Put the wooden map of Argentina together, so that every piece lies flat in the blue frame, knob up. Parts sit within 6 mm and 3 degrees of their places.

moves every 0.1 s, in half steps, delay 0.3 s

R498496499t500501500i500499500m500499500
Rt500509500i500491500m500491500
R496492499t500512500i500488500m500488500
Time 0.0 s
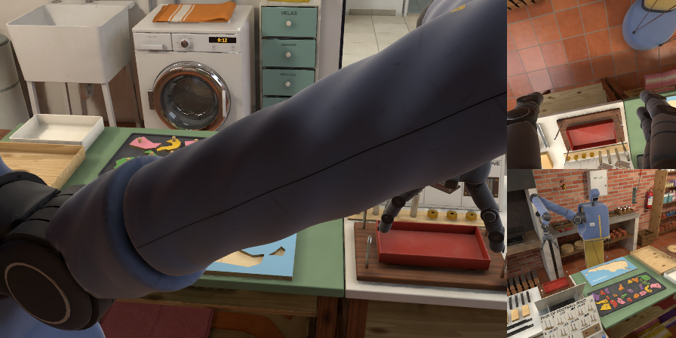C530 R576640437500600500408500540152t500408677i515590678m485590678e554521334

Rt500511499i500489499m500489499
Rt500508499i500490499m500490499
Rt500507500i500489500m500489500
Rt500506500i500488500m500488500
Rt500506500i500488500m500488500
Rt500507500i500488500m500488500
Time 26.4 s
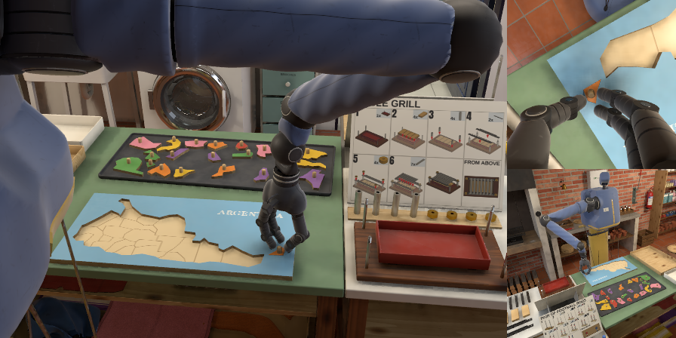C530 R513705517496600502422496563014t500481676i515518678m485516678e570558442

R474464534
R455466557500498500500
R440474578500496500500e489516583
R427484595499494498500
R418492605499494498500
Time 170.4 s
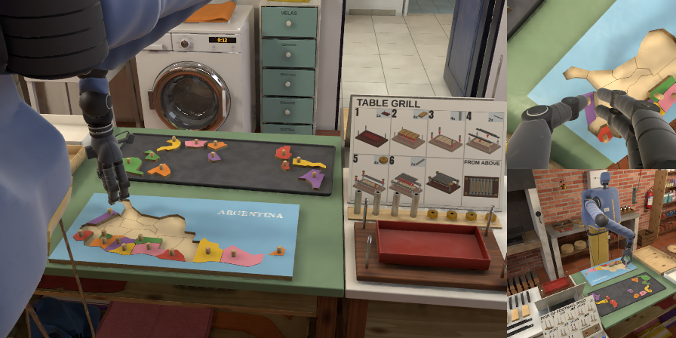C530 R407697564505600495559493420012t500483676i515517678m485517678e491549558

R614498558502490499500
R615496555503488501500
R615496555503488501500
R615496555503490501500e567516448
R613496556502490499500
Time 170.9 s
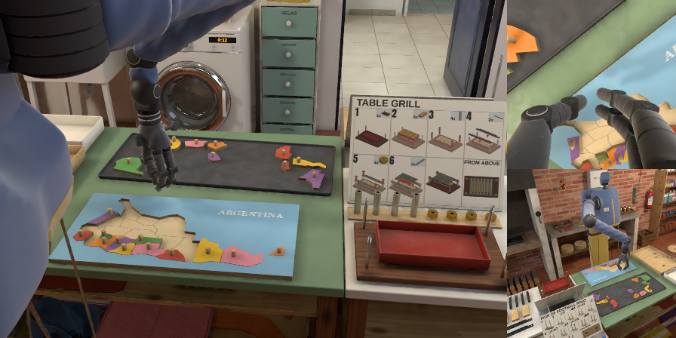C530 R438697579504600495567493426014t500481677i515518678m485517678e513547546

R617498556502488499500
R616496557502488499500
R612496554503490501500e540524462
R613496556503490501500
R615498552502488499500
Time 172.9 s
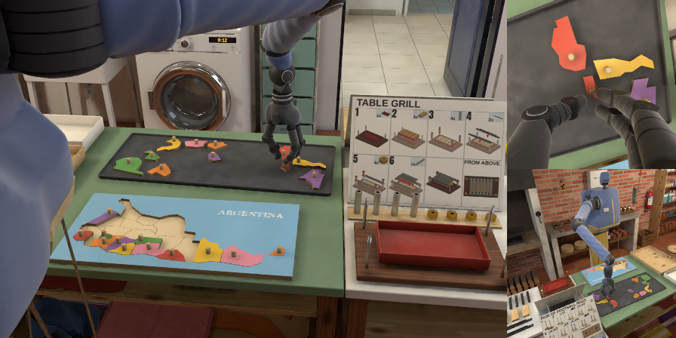C530 R520702620503600498585496447014t500481677i515518678m485517678e530556530

R501518495501500497500
R501522497
R499518498
hold
hold
hold
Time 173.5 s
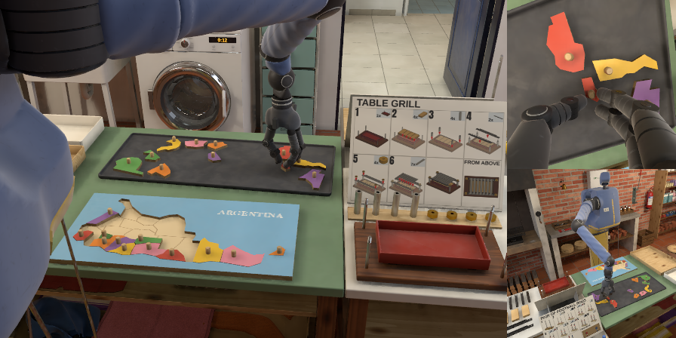C530 R521707620504600498585495448014t500481677i515518678m485517678e529558531

Rt500504500i500495500m500495500
Rt500505500i500494500
Rt500505500i500494500m500494500
Rt500505500i500494500m500494500
Rt500499500i500499499m500494500
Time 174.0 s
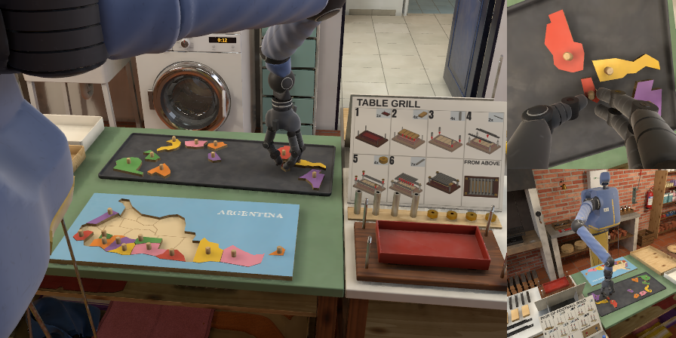C530 R521707619504600498585496448008t500484677i515514679m485514678e529558531

Rt500502499i500496498m500499499
Rt500504498i500495498m500499499
Rt500505498m500500499
Rt500505498m500499499
Ri500495498
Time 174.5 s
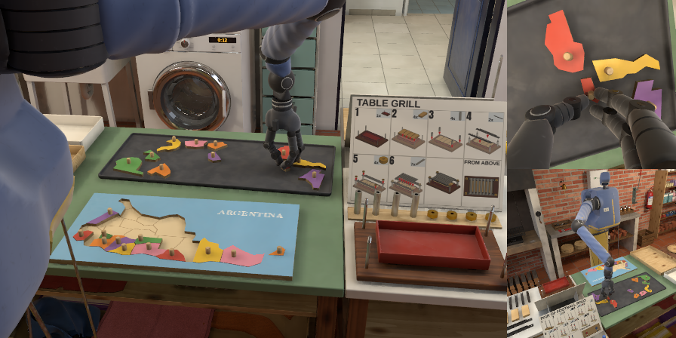C530 R521707619504600498585496448003t500485677i515513679m485509678e529558531

Ri500494498
Rt500504499
R497484499
R496470498
R495460496
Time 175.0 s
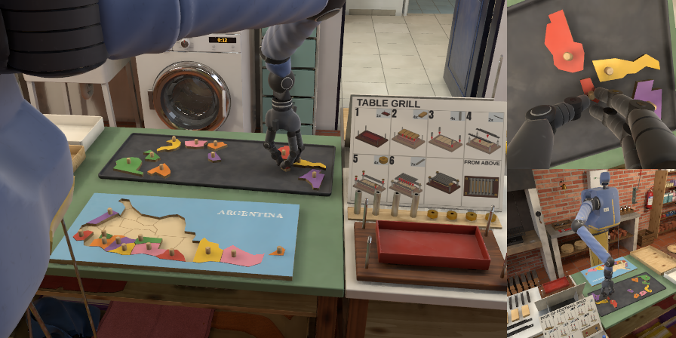C530 R521707619504600498585495448001t500486676i515513679m485508677e529558531

R490460495500502500500
R478466490499510498500
R462476483497522499500
R440484478498536497500
R420488471498548497500
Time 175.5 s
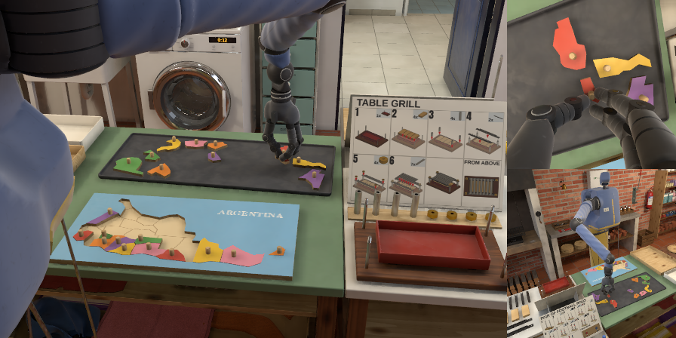C530 R518699619504600498583495445001t500486677i515513679m485508677e532554529

R401492464499558494500
R392494460499566494500e481518519
R388496460499570494500e476518522
R389496459500570493500
R388498457501570495500
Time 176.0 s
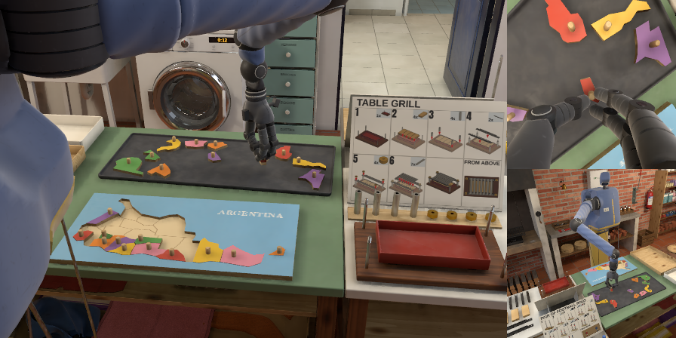C530 R496697611507600495549492413001t500486677i515513679m485508677e531556530

R386500458501570495500
R391498458502568492500
R386498458502568492500e460528531
R388496457505570492500e457526533
R388498457505570492500e454530532
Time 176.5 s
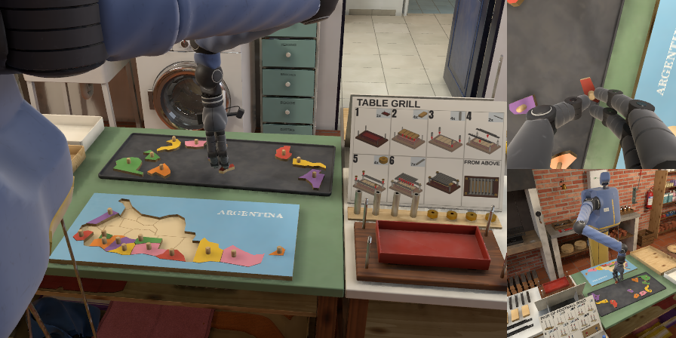C530 R467697600509599492486494401001t500486677i515513679m485508677e524563535

R391498458505568492500e450534533
R389498459507568491500e443532537
R388498457507568491500e437532538
R392498460508566490500e432528538
R397500461508562490500e424496548
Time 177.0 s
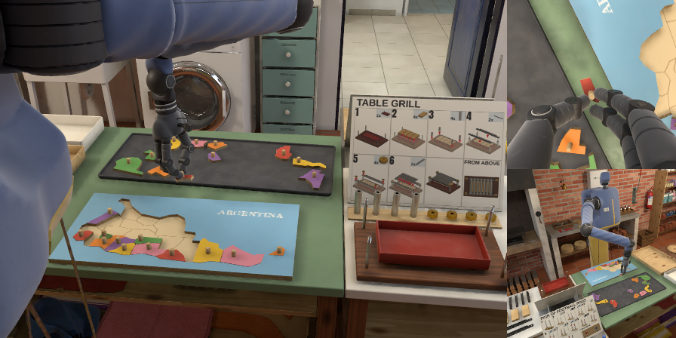C530 R437697589512599492429503430001t500486677i515513679m485508677e511570544

R407502465507556491500e416464555
R422502472506546494500e420450550
R440502478504536495500e430456539
R456502482502526496500e446470527
R472502489503518498500e465486516
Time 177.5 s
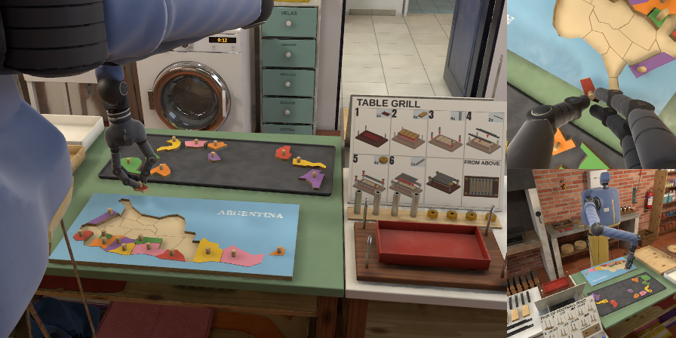C530 R412698580516598492404513477001t500486677i515513679m485508677e490566557

R486504492502510499500e485496507
R492508495
R495508499
R496512498
R496510498
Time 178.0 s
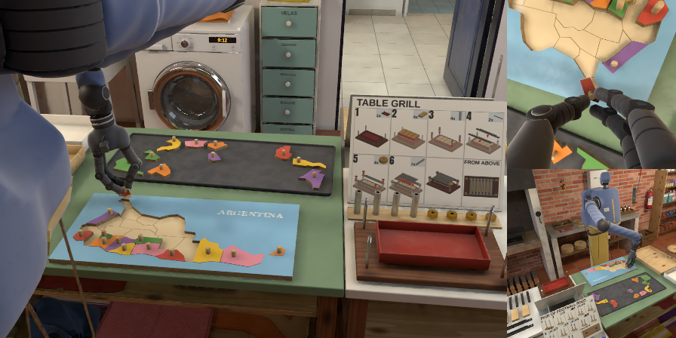C530 R405700577517598492402516492001t500486677i515513679m485508677e481562562

R498506497501502502500
hold
R499498498
hold
hold
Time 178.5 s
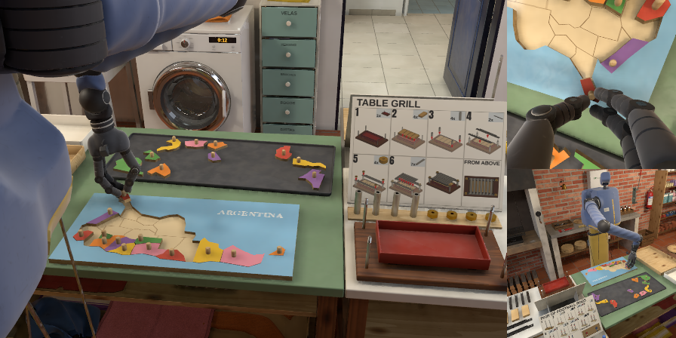C530 R405702577516598492401515493001t500486677i515513679m485508677e481564561

R500504500
R502512499
R502512499
R497508499
R493502500
R490500499
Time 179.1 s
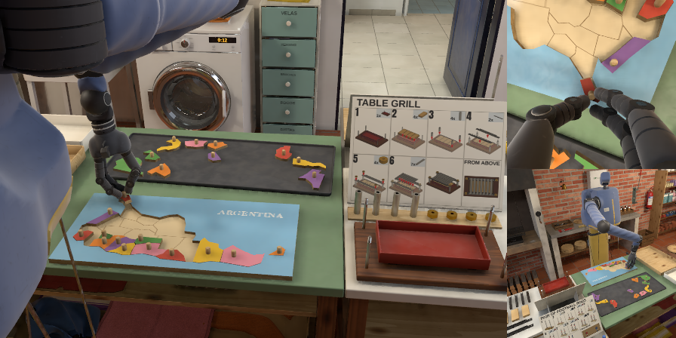C530 R405704577516598492401515493001t500486677i515513679m485508677e481565561

R495498499504500507500
R502500496508500516500
R509502495508500521500
R510504494508500521500
R507506496508500516500
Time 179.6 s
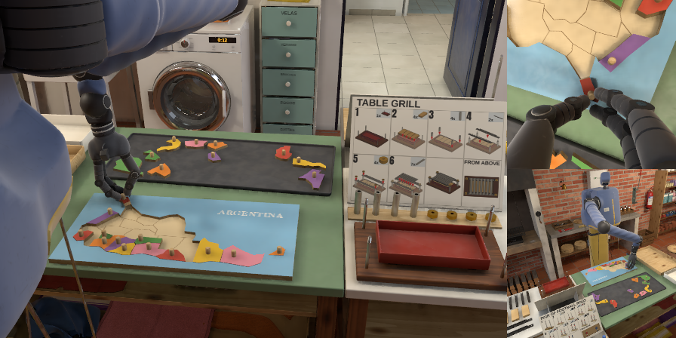C530 R404705578512599494401512493001t500486677i515513679m485508677e486566559

R503504498505500513500e546504475
hold
R499498498
R499498498501500502500
hold
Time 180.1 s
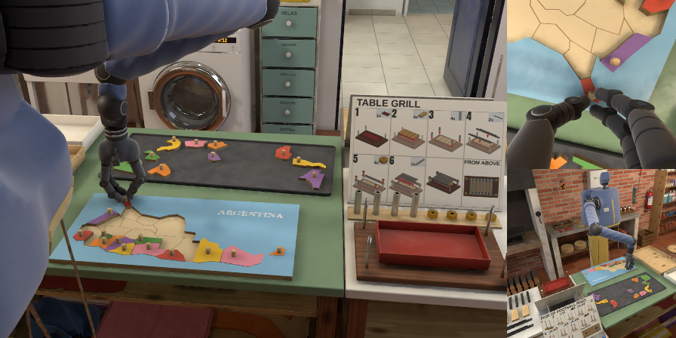C530 R406707577497600499400497493001t500486677i515513679m485508677e499568552

hold
hold
hold
R499500498
hold
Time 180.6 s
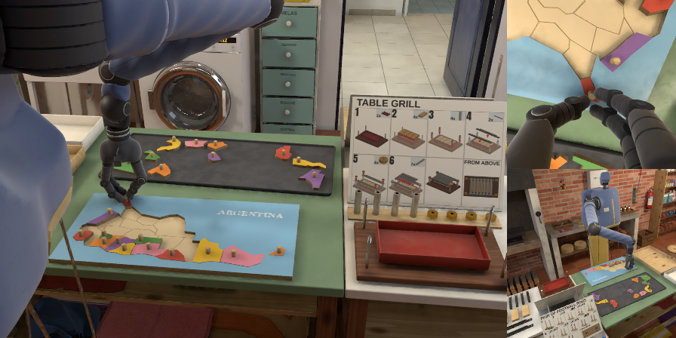C530 R406707577496600500400496493001t500487677i515513679m485508677e500568552

R499500498
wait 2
Rt500502499i500495498
Rt500501500i500498500
Rt500499500i500501500m500501500
Rt500498500i500502500m500503500
Rt500496500i500503500m500504500
Rt500495500i500504500m500505500
Rt500497500i500504499m500506501
Rm500505501
R496496498i500500499m500504501
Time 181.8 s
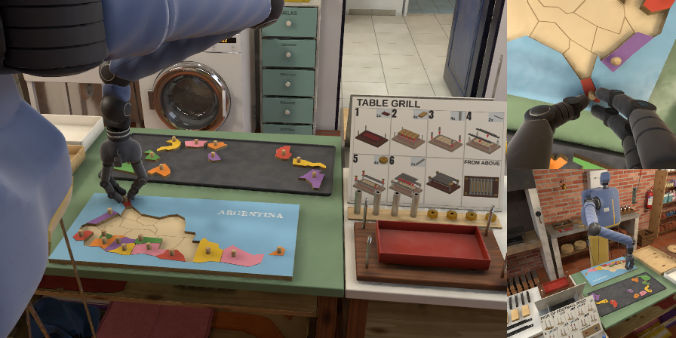C530 R406707577496600500400496493009t500483677i515516679m485511677e500568552

R496486498
R496474498
R498468501
R503468505m500501500
R512470516499496498500
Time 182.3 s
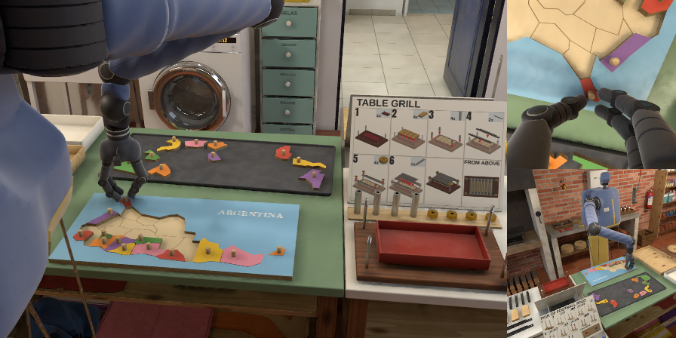C530 R406705577496600500400496493013t500481677i515518678m485516678e500567552

R521474532499490498500
R534478552500484500500
R547482570500478500500e511474496
R559490583500474500500e510476497
R565494594502472499500e504478500
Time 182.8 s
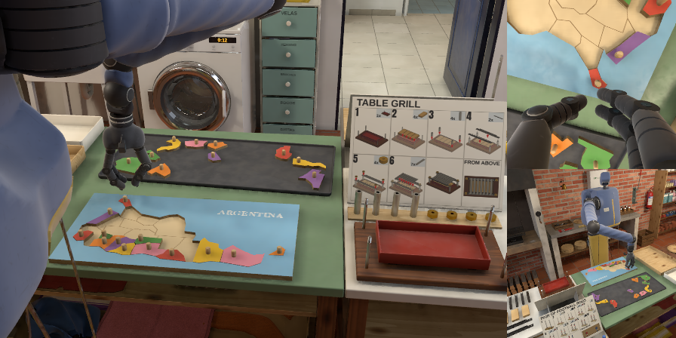C530 R411698584497600499401497486014t500481677i515518678m485517678e503562551

R568498597502472499500e496484505
R565496596502472499500e491486505
R565496596502472499500e485490509
R567496595502470499500e478492513
R565496594502470499500e469494519
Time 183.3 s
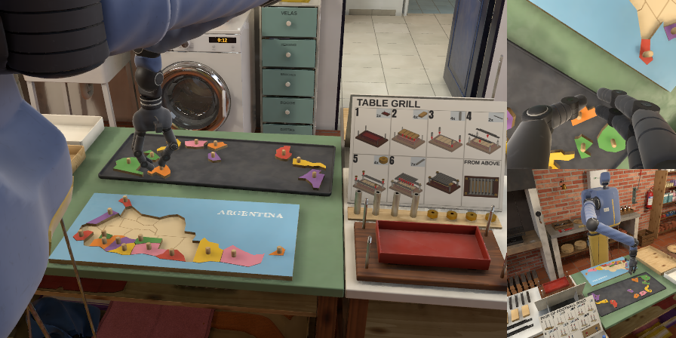C530 R428697609497600498408496462014t500481677i515518678m485517678e503555551

R565494596502472499500e460496522
R566496598502472499500e452504522
R565498594502472499500e444510527
R560502585503474498500e443520525
R552506579503476498500e442542521
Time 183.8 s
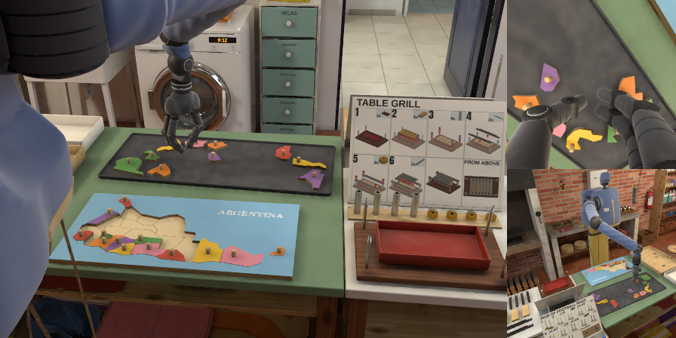C530 R447697636497600497422495438014t500481677i515518678m485517678e494553556

R544510565503480498500e441552522
R533516548503484498500
R524512532503490498500
R513514518502494499500
R506506510502496499500e467538508
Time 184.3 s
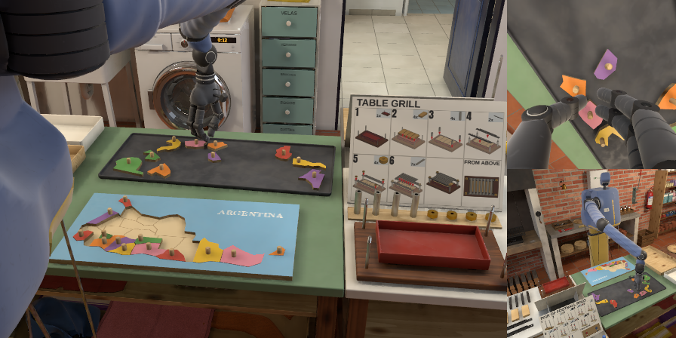C530 R461699657497600497437496423014t500481677i515518678m485517678e481560562

R502502503e477534504
Re485524502
hold
R498496497
hold
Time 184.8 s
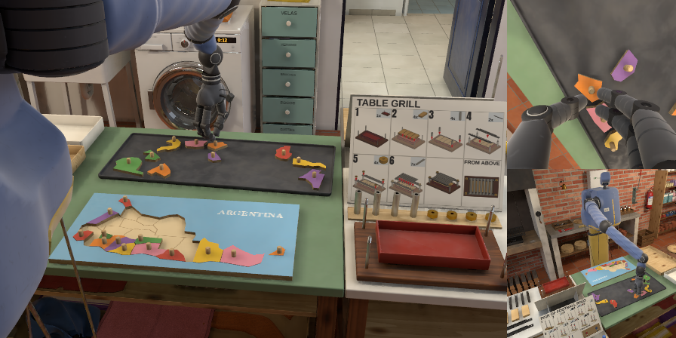C530 R463702660498600497439496421014t500481677i515518678m485517678e477566563

hold
hold
hold
R500494496
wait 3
R497510495
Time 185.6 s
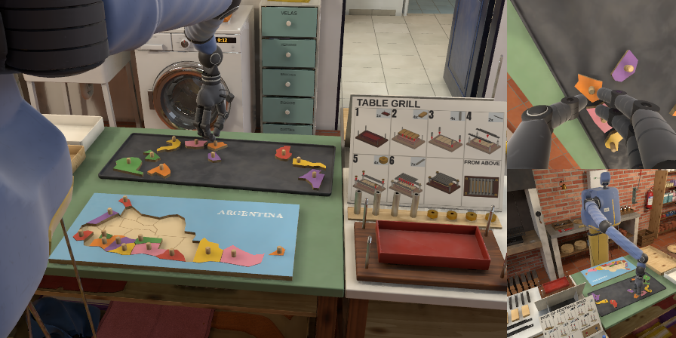C530 R464702660498600498439497421014t500481677i515518678m485517678e477565563

R496522493
R496524493
R498516497
R500510496
hold
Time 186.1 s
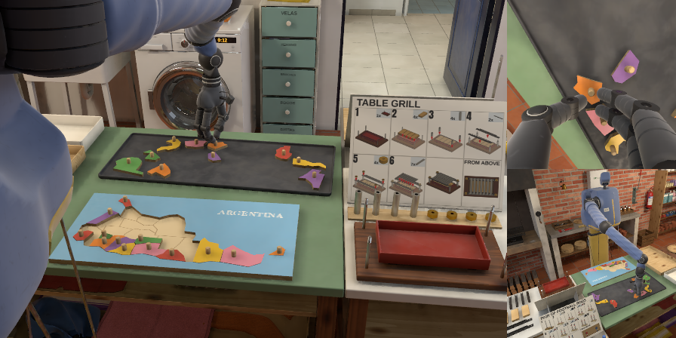C530 R463705660498600497439496421014t500481677i515518678m485517678e476568563

hold
Rt500504500i500496500m500497500
Rt500505500i500495500m500496500
R498496497t500505500i500495500m500496500
Rt500505500i500499500m500496500
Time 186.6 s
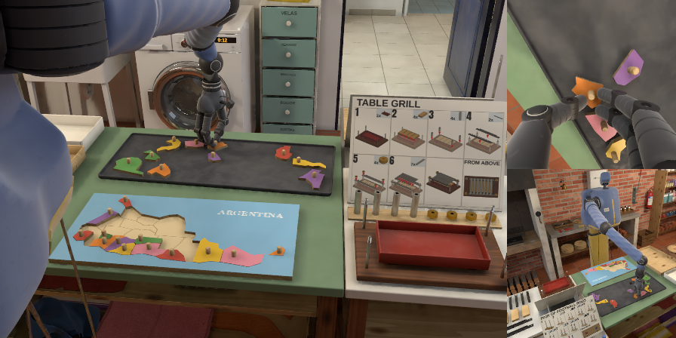C530 R463707660498600497439497421012t500482677i515517678m485517678e475569563

Rt500501500m500496501
Rm500496500
Rt500499499m500495500
Rt500503499i500497499m500499499
Rt500506498i500496498m500499499
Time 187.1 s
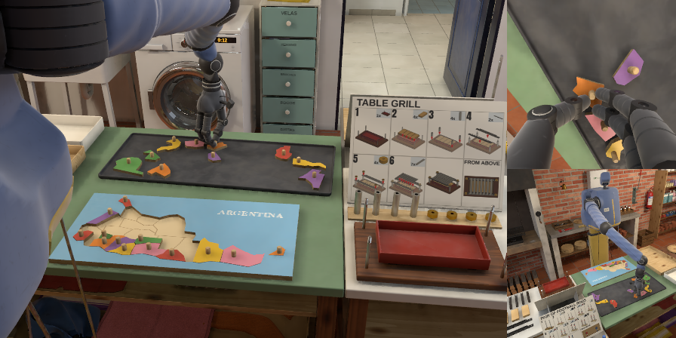C530 R463707660498600497439497421004t500486677i515516679m485511678e475569563

Rt500505499i500496499
Rt500503499
hold
hold
R498482497
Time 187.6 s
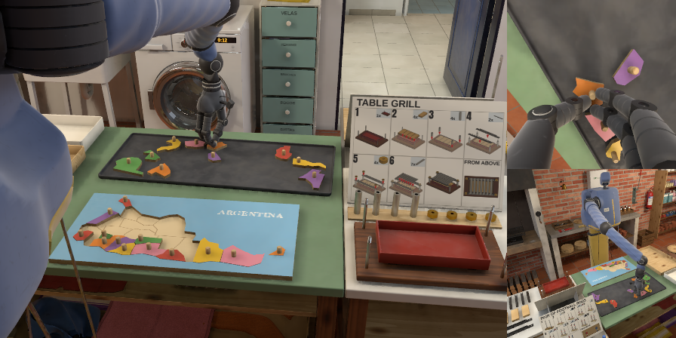C530 R463707660498600497439497421001t500488676i515515679m485509677e475569563

R498468497
R496460493
R493462485
R487466475497504499500
R480478458497512499500i500495498
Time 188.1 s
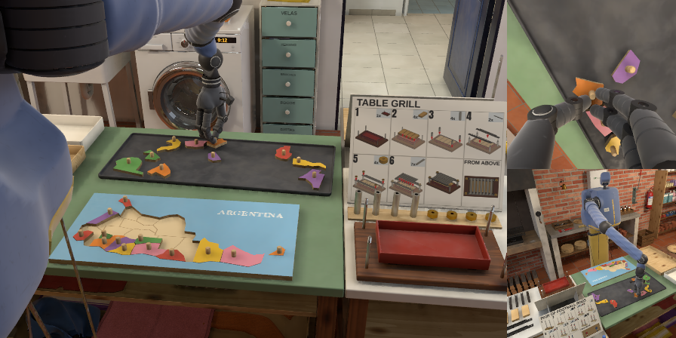C530 R463702659498600498439497421001t500488676i515515679m485509677e478566562

R465484437500520500500t500503499
R457486416500528500500
R447490396498532501500m500499500e568498466
R441494386498536501500e562504467
R436496382498538501500e557512466
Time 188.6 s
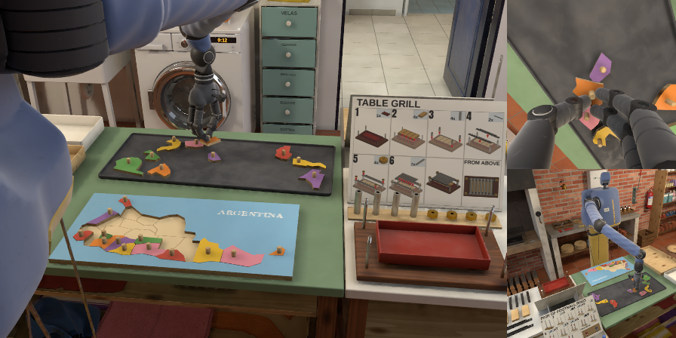C530 R456697646498600498429498430001t500488676i515515678m485508677e493559556

R436500382498538501500e547520469
R436500382498540501500e541524471
R436498382497540502500e536526471
R438498381497538502500e530526475
R436500382498538501500e523526479
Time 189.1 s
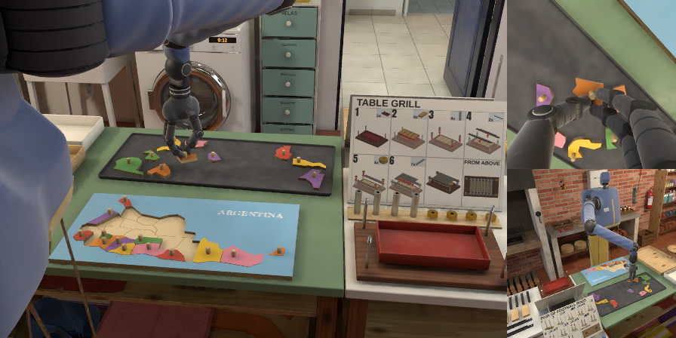C530 R440697615498600500409498459001t500488677i515515678m485508677e510561547

R437500384498538501500e514528485
R437500384498538501500e508524490
R443502394498534501500
R449504403497530499500
R457506421497526499500
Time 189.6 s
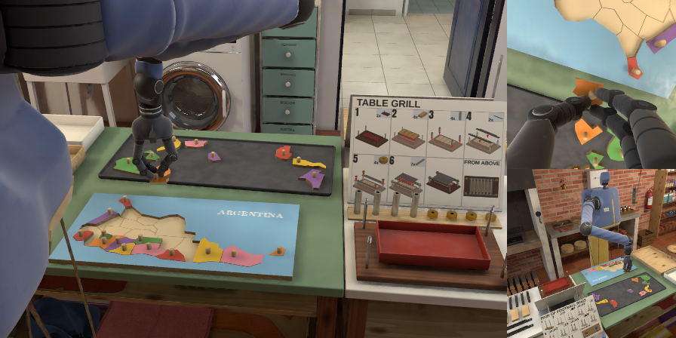C530 R424697584497600501400497494001t500488677i515515678m485508677e515567542

R464508436498520501500
R474506453498514501500
R483504468498510501500
R490502483
R495500491500502500500e502498499
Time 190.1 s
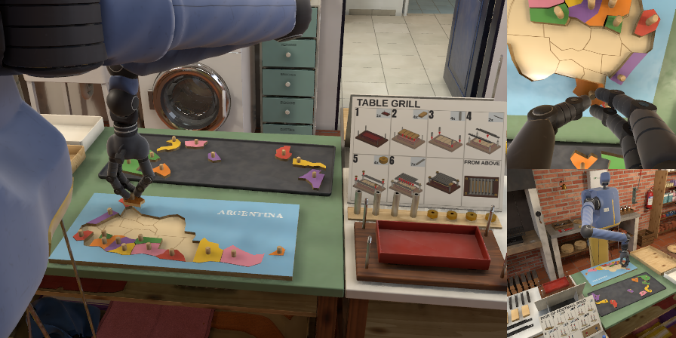C530 R413699564497600501401497516001t500488677i515515678m485508677e513574542

R497498495
hold
hold
hold
hold
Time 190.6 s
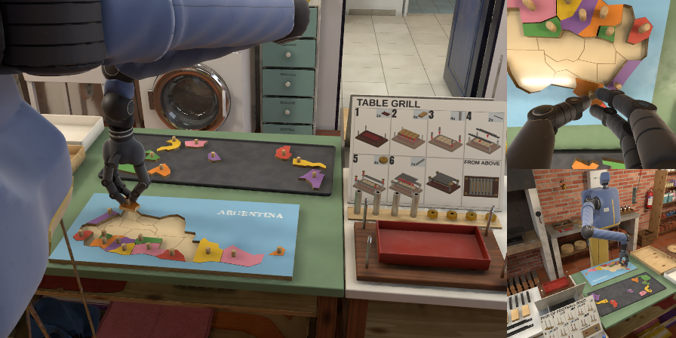C530 R412699562497600501402497519001t500488677i515515678m485508677e513574542

hold
R498498501
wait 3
R499510498500502500500
R499522498503504501500
R499526498
R501522497
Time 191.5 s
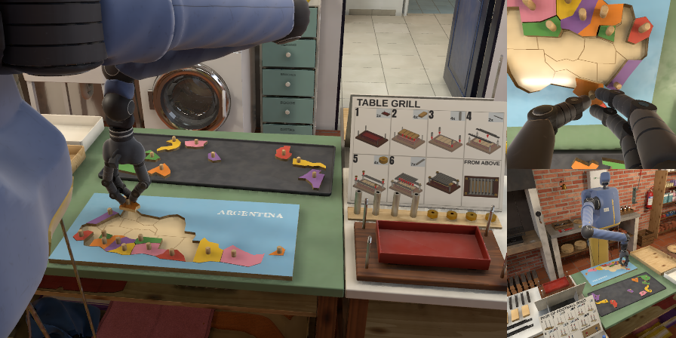C530 R412700562497600501402497519001t500488677i515515678m485508677e513575542

R499516498
R497510499
R495506503
R494502506
R494500506
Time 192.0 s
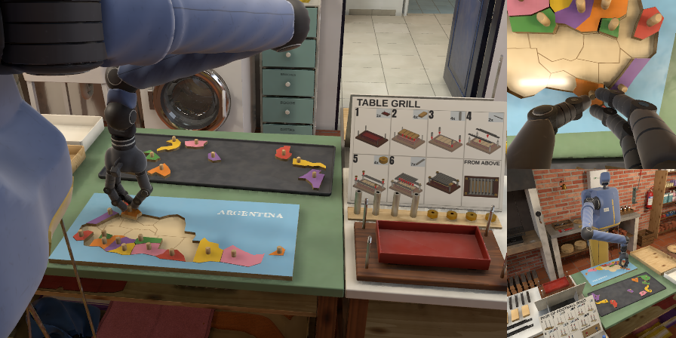C530 R412706562497600502402496521001t500488677i515515678m485508677e513579541

hold
R497500499
hold
hold
hold
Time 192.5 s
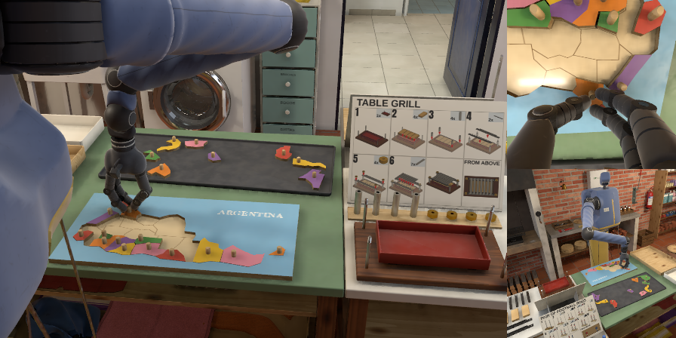C530 R412707564497600502402496521001t500488677i515515678m485508677e512579541

Rt500502499i500496499
Rt500501500i500499500
Rt500499500i500501500m500501500
Rt500498500i500502500m500503500
Rt500496500i500503500m500504500
Rt500495500i500504500m500505500
Rt500491500i500505500m500509501
Rt500491500i500502500
Rt500493500i500500499
